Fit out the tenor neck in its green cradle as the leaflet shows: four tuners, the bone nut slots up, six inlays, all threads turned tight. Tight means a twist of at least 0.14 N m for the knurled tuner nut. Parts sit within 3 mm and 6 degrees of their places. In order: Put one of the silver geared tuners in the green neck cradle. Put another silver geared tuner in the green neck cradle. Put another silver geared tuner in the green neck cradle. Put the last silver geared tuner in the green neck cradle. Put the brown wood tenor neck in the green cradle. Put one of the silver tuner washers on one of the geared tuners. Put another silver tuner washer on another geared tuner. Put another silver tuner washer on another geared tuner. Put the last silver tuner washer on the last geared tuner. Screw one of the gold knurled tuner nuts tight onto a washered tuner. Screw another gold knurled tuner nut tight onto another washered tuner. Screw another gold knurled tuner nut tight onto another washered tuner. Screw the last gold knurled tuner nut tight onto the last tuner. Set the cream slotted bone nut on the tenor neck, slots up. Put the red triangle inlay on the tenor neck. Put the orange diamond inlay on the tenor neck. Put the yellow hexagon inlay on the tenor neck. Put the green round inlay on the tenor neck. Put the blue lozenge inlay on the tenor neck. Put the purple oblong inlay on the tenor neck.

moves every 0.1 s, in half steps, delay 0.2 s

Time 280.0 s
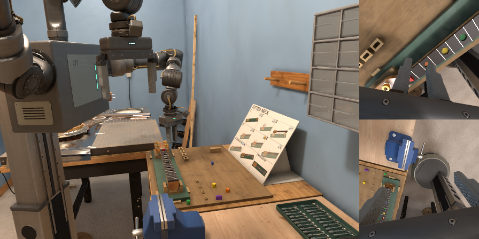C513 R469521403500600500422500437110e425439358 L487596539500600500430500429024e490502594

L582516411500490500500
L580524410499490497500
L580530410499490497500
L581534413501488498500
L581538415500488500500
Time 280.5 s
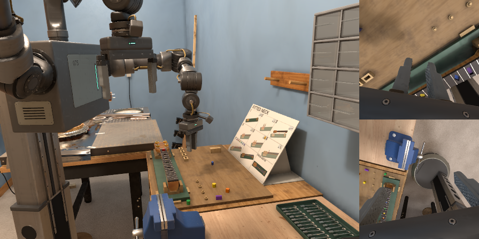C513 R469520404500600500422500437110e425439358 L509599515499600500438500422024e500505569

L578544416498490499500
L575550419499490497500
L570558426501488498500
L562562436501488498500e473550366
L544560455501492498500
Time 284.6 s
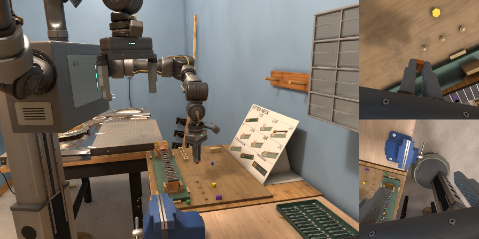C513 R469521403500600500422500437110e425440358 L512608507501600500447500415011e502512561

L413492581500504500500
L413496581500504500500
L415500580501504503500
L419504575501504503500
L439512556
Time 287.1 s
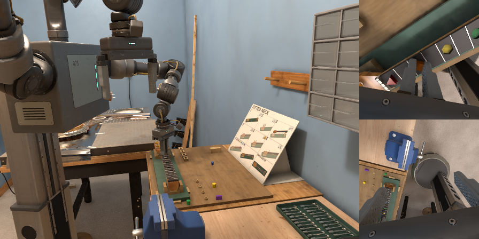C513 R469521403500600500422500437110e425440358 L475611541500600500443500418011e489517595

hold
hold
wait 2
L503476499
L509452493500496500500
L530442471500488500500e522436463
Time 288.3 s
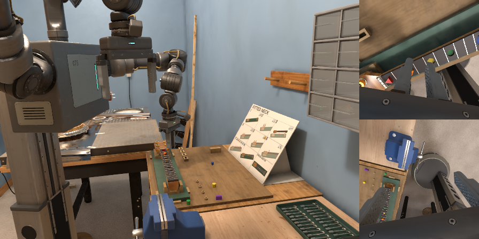C513 R469520403500600500422500437110e425440358 L486599532500600500452500412025e495504585

L585528420500482500500
L587532421498482499500
L582542422499482497500
L582550424499482497500
L574560432501482498500
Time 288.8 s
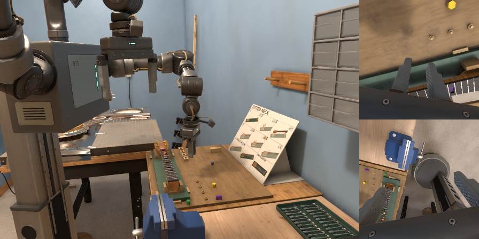C513 R469520404500600500422500437110e425440358 L509604510499600500469500405025e501507563

L564566443501482498500
L542564462501486498500
L522552480499490497500
L508530495
hold
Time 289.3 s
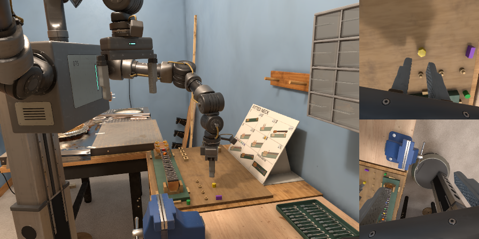C513 R469521403500600500422500437110e425440358 L526618494499600500483500401025e502520540

L499502502500500500500
L499502502
hold
hold
hold
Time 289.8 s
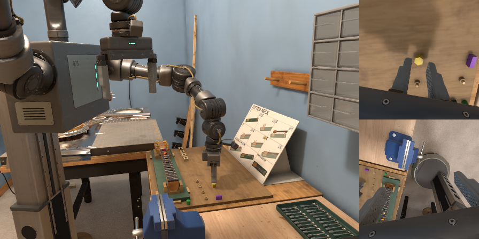C513 R469520404500600500422500437110e425440358 L528623493500600500486500401025e501523538

hold
hold
hold
L500510500
L500520500
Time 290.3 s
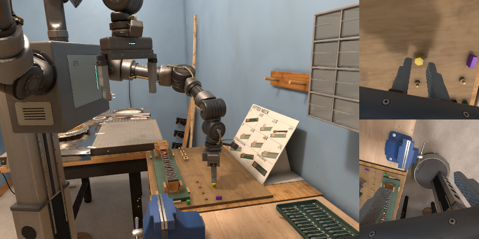C513 R469521403500600500422500437110e425440358 L528623493500600500486500401025e501523538

L498524499
L497522501
L499514502
hold
hold
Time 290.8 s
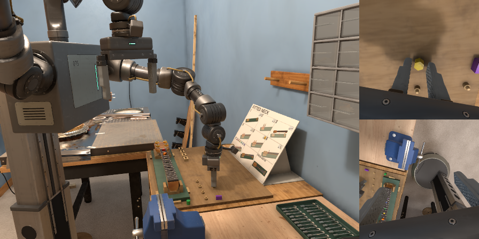C513 R469521403500600500422500437110e425440358 L527628493500600500486500401025e500526537

L498500499500498500475
L500500500
hold
hold
hold
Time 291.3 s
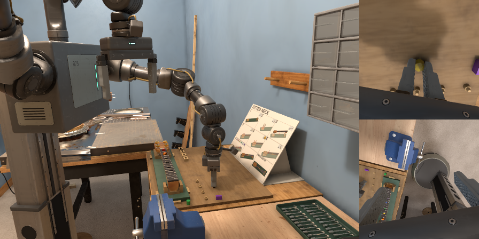C513 R469521403500600500422500437110e425440358 L527628493500600500487500401014e500527537

hold
L495474502
L486448508500496500500
L467432526500492500500e512446555
L444430543500488500500
L424436557500486500500
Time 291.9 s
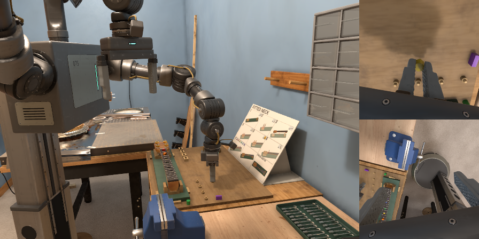C513 R469521403500600500422500437110e425440358 L526623493500600500488500401013e501523540

L413450564499486502500
L409462567501486503500
L407470568501486503500
L404480569501486503500e487480570
L404486569499486502500e487470559
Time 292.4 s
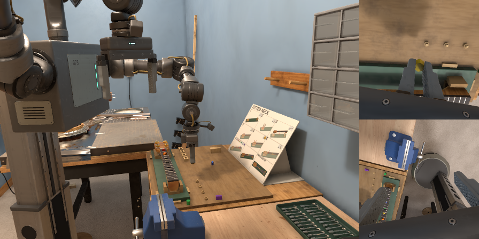C513 R469520404500600500422500437110e425439358 L505607509501600500501500400013e501513562

L404494569501486503500e486482548
L411500563501486503500e485502546
L433510548502488501500e489516534
L462518529500490500500e492518521
L483514513
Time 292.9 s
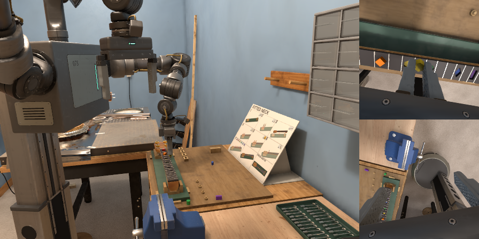C513 R469520403500600500422500437110e425440358 L481605526500600500514500401013e498510578

hold
L500500500
hold
hold
hold
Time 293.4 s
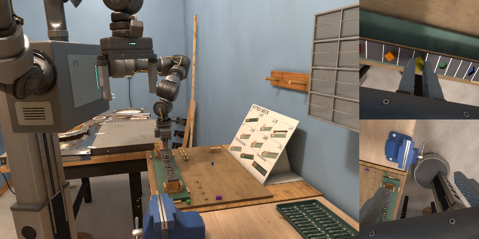C513 R469521403500600500422500437110e425440358 L478607529500600500517500401013e496512580

hold
hold
hold
L498504499
L498510499
L500512500
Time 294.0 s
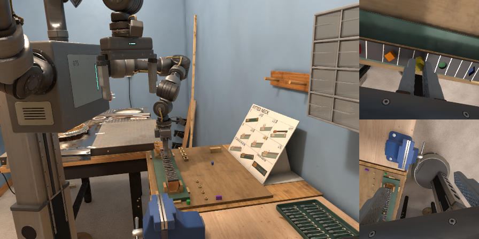C513 R469521403500600500422500437110e425440358 L478607529500600500517500401013e496512580

L500510500
L500510500500498500500
L500508500
L500506500
L500506500
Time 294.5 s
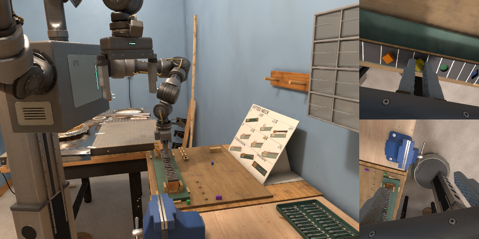C513 R469521403500600500422500437110e425440358 L477610529500600500518500402013e496514580

L500506500
hold
hold
L500500500500500500510
L500500500500500500508
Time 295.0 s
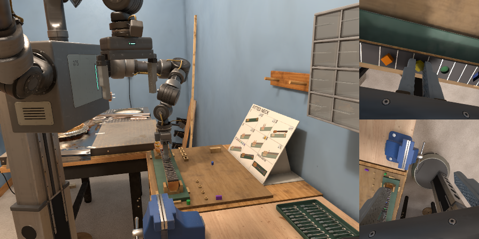C513 R469521403500600500422500437110e425440358 L477611529500600500518500402013e496516580

hold
hold
hold
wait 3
L501476498500506500500
L503452491500514500500
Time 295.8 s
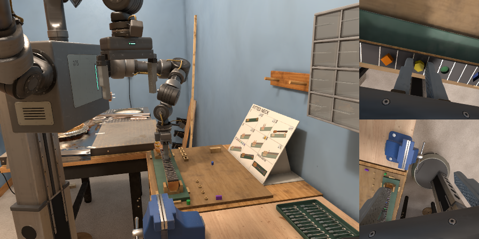C513 R469521403500600500422500437110e425440358 L477611529500600500518500402021e496516580

L511436466500528500500
L520438439500542500504
L529450415502548501500
L534466402502550501500
L536484398500550500500e516478404
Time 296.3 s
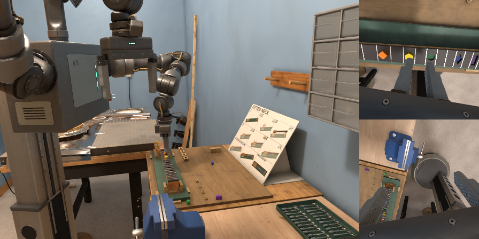C513 R469520404500600500422500437110e425440358 L480600522500600499498499400021e499506574

L536496398500550500500
L536506398498550499500
L535514400498548499500
L535526400498548499500
L534536402500548500500
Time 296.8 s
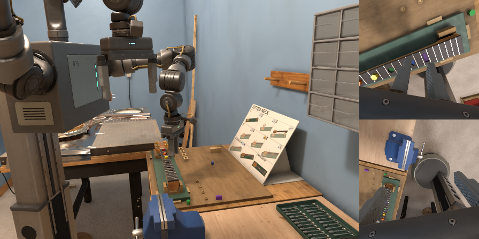C513 R469521403500600500422500437110e425440358 L489596496500600500454500411025e503501549

L532550407500548500500
L529562415498546499500
L526576431499542497500e478546421
L519584447499536497500e476548433
L513576471499526497500
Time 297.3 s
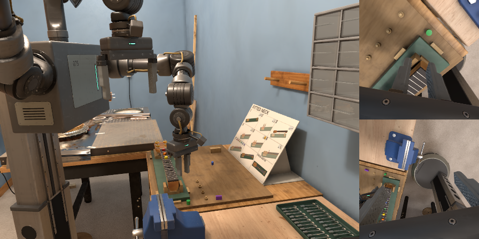C513 R469521403500600500422500437110e425440358 L498607470499600500420499439025e500509524

L507556488498516499500
L503532499498508499500
hold
hold
L500500500
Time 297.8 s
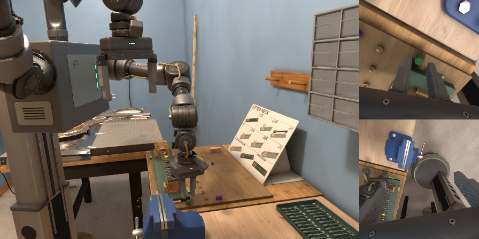C513 R469521403500600500422500437110e425439358 L501623462499600500409500458025e496519513

hold
hold
hold
L499500502
L499502502
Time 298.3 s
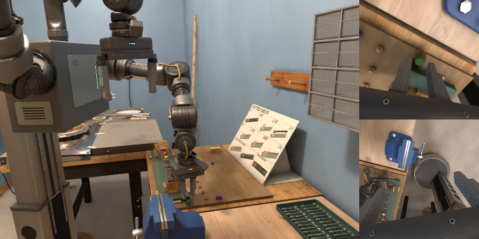C513 R469521403500600500422500437110e425439358 L501623462500600500409500458025e496519513

L499510502
L499520502
L498524499
L497522501
L499514502
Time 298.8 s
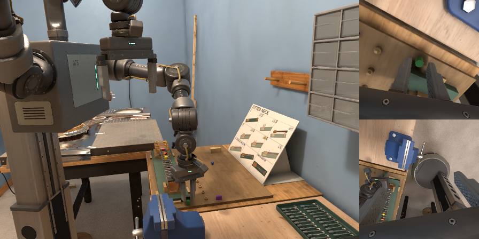C513 R469521403500600500422500437110e425439358 L501626463500600500409500458025e495521513

hold
hold
L500500500500500500475
hold
hold
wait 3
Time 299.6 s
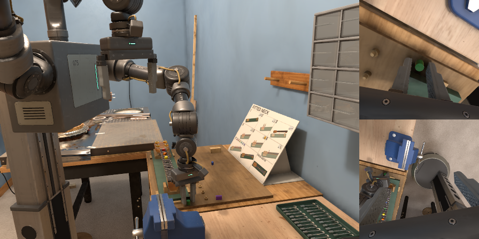C513 R469521403500600500422500437110e425439358 L501628463500600500409500458025e495523512

hold
hold
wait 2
L499476502
L499450504
L496422511
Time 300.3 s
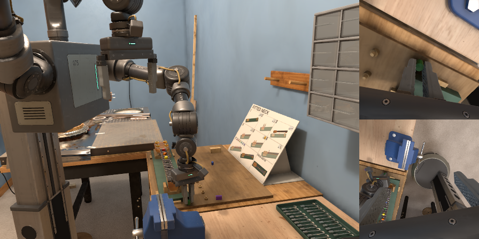C513 R469521403500600500422500437110e425439358 L501628463500600500409500458012e495523512

L489408524
L483406545
L476416564
L470436581
L465458594e514456584
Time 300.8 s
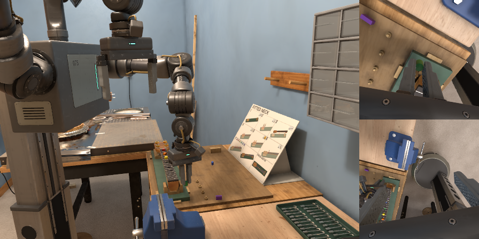C513 R469521403500600500422500437110e425439358 L498609468500600500409500458012e499509521

L460480603e510476589
L459496606e506490588
L459510604e502508586
L459518604e499512585
L461528601
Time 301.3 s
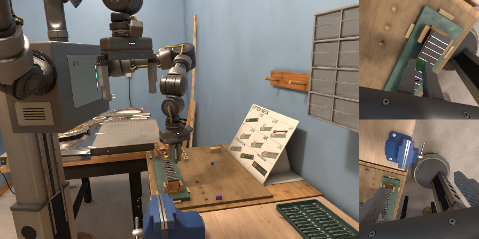C513 R469521403500600500422500437110e425440358 L489599492500600499409500458012e503500543

L467530590
L473530567
L483524541
L493514519
hold
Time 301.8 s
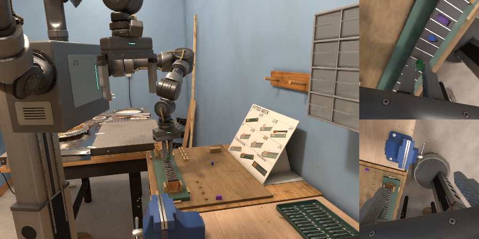C513 R469520404500600500422500437110e425440358 L480606516500600499409500458012e501505564

hold
hold
hold
hold
L500502500
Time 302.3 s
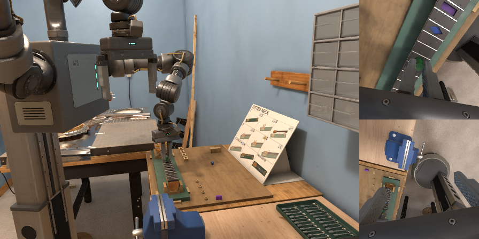C513 R469521403500600500422500437110e425440358 L479607518500600500409500458012e501507566

L500508500
L500510500
L502510501
L502510501
L500510500
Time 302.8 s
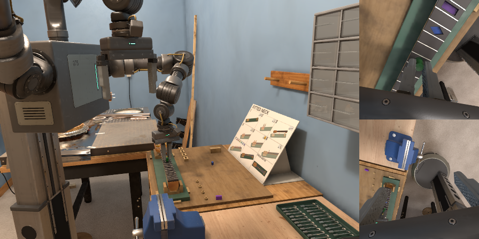C513 R469521403500600500422500437110e425440358 L479608518500600500409500458012e501508566

L498508499
L498506499
L500506500
L500504500
hold
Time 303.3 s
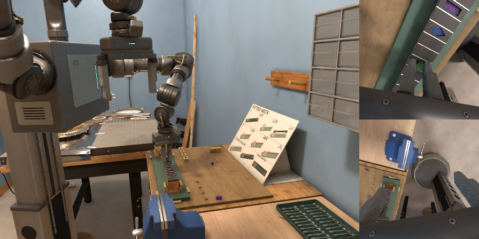C513 R469521403500600500422500437110e425440358 L479611518500600500409500458012e501510566

hold
L500500500500500500510
L500500500500500500509
hold
hold
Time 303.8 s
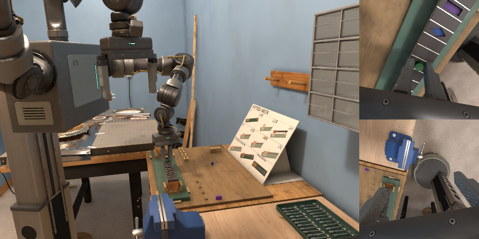C513 R469521403500600500422500437110e425440358 L479611518500600500409500458022e501511566

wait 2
L501478503
L509458505
L532448518500504500500
L558452532500506500500
L579468546500506500500
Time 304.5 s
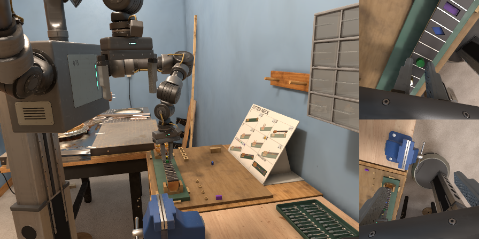C513 R469521403500600500422500437110e425440358 L480607519500600500409500458021e501507567

L591486555500506500500e479476558
L594502556500506500500e482488544
L597512555500506500500e486498533
L592522551500506500500
L591530553501506498500
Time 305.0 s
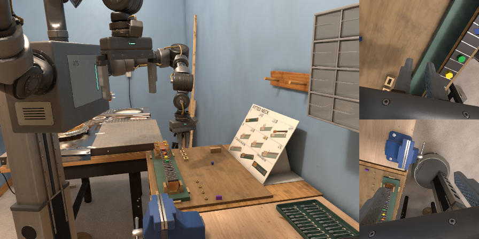C513 R469521404500600500422500437110e425440358 L500601530500600500407500463021e496498582

L588542552
L583550548501504498500
L572562542501506498500
L558568532501506498500
L535562519
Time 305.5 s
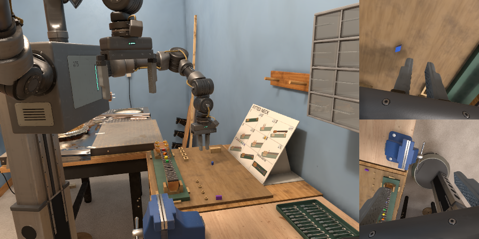C513 R469520403500600500422500437110e425440358 L524610544500600500406500467021e495504584

L516546508500502500500e500542489
L504526501e500530496
Le497512501
hold
L498500499
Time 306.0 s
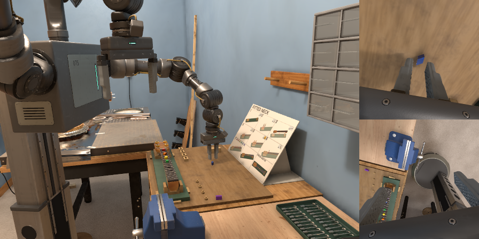C513 R469520403500600500422500437110e425439358 L533623549499600500405499470021e496515580

hold
hold
hold
hold
L500510500
L498520499501502498500
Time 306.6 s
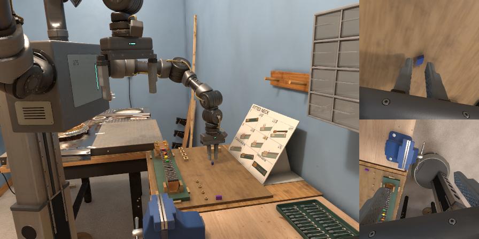C513 R469521403500600500422500437110e425439358 L533623549500600500405500470021e496515580

L497526501
L497522501
L497514501
hold
hold
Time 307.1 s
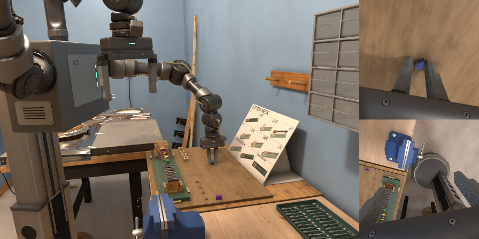C513 R469521403500600500422500437110e425439358 L532628549500600500404500471021e496518580

L501500498500500500479
hold
hold
hold
hold
hold
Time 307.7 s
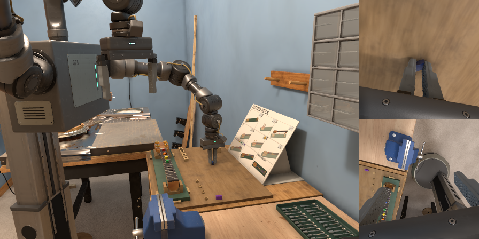C513 R469521403500600500422500437110e425439358 L533628549500600500404500471010e496519579

hold
hold
L496476499500492500500
L490452492500478500500
L476434478500460500500
L457432465499446502500
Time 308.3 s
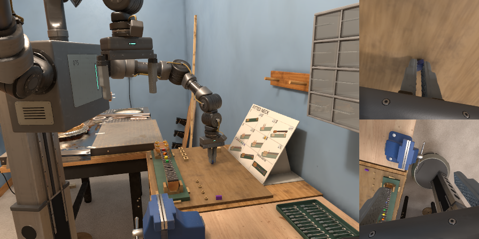C513 R469521403500600500422500437110e425439358 L532625549501600500406501467009e496518580

L445438452499436502500
L435454444500432500500
L431468438500432500500
L430476436499432502500e510496478
L428480435499432502500e514498467
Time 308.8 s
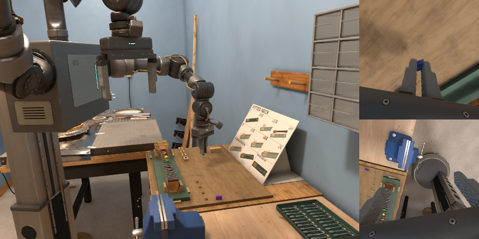C513 R469521403500600500422500437110e425439358 L519610537501600500435501424009e495511585

Re500496500 L428484435499432502500e514508462
L429488433499432502500e516504451
L426494434500430500500e520494441
L427498437500430500500e519496430
L430498436499428502500e518488421
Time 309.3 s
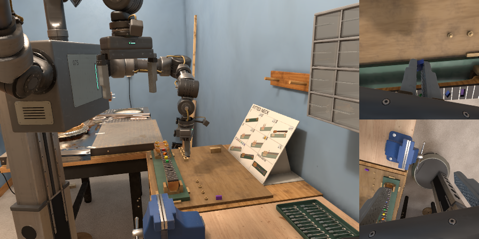C513 R469520404500600500422500437110e425439358 L500606520500600500492500400009e498512576

L434502442499428502500e514498426
L442504449500430500500e510510433
L461508468500444500500e505514457
L480510484499462502500
L493508495499480502500
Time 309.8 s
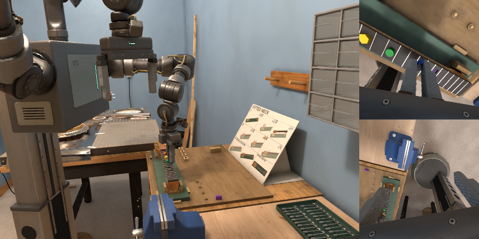C513 R469521403500600500422500437110e425439358 L485606506501600500547500412009e502511558

hold
hold
hold
hold
L500502500
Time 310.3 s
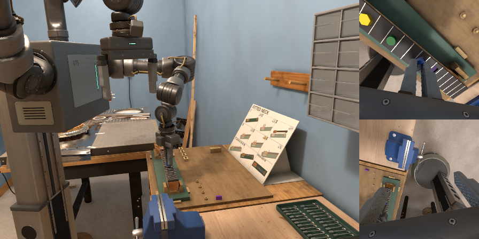C513 R469521403500600500422500437110e425439358 L482608504500600500562500422009e502513555

L500506500
L500510500
L500512500
L500510500
L500508500
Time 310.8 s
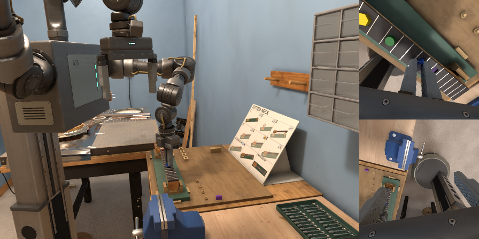C513 R469521403500600500422500437110e425439358 L482609504500600500562500422009e502514555

L500506500
L500506500
L500506500
hold
hold
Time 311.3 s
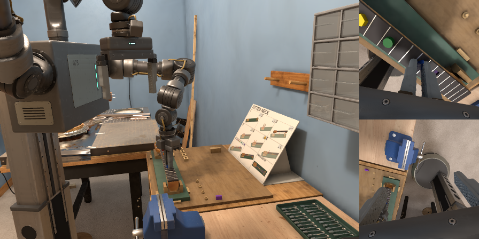C513 R469521403500600500422500437110e425439358 L482611504500600500562500422009e502516555

L500500500500500500510
L500500500500500500508
hold
hold
hold
hold
